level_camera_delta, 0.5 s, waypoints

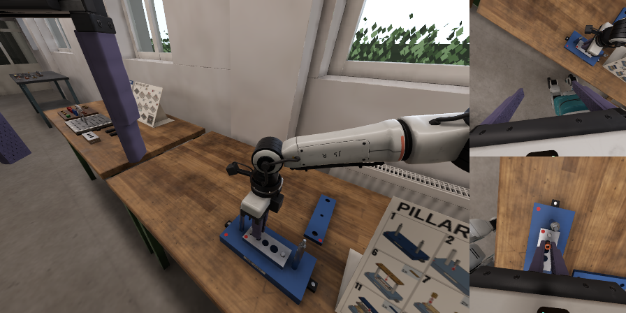R 69 447 291, 0 100 0, 58 0 82, 15. L -183 99 165, 0 100 0, 100 0 2, 128. Base. Camera 528, 0 55 84, 100 0 0

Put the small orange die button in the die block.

R502514500484500511485 B500500500
